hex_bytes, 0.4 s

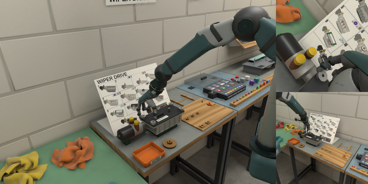R 31 508 839, 15 98 -12, -76 20 62, 39, tips 15 13 124, 30 90 126, 6 44 75. Base. Camera 1472, -2 41 91, 100 4 0

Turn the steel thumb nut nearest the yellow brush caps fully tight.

7DF8567F47FC80A81FCAE80080080081E78A7D9800800800801800803
